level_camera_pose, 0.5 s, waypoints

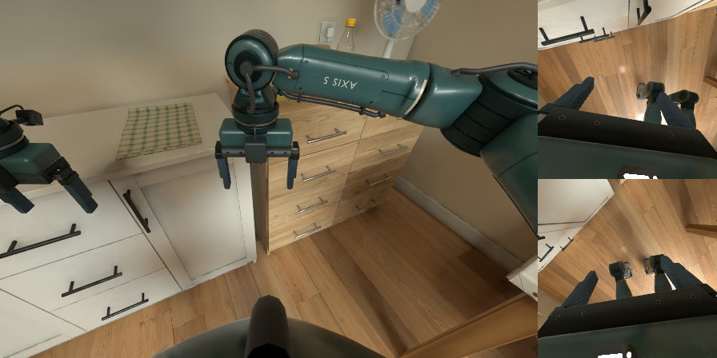R -20 272 303, 0 100 0, 100 0 0, 110. L -390 290 259, 0 100 0, 100 0 0, 110. Base. Head 0 41. Camera 1157, 0 66 75, 100 0 0
R495568326500600500600500500110 L403573315500600500600500500110 B500500500 E500500

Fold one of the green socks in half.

L402573315500600500600500500110 B500480452
